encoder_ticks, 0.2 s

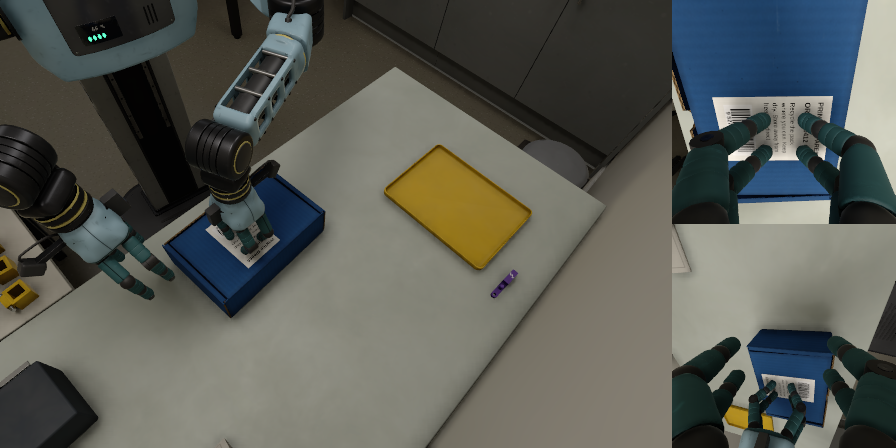R joints 100 51 -93 100 -85 76 40, 531 -178 163, 21 21 -95, -96 -12 -24, 81, tips 19 -48 131, 19 49 131, -19 49 131, -19 -49 131. L joints 90 5 -93 63 -90 87 69, 534 -15 89, 3 1 -100, 98 18 3, 24, tips 19 20 131, 19 -20 131, -19 -19 131, -19 21 131. Torso joints 612. Base. Camera 894 -133 739, -38 35 -86, 60 80 6
3182,2632,993,3186,1084,2917,2506,81,19,-48,131,19,49,131,-19,49,131,-19,-49,131,3077,2100,994,2769,1024,3041,2837,24,19,20,131,19,-20,131,-19,-19,131,-19,21,131,612,0,0,2048

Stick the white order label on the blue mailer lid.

3191,2607,987,3126,1099,2953,2461,81,19,-49,131,19,49,131,-19,49,131,-19,-49,131,3101,2108,1009,2790,1042,3068,2848,24,19,21,131,19,-21,131,-19,-20,132,-19,20,131,611,0,0,2048
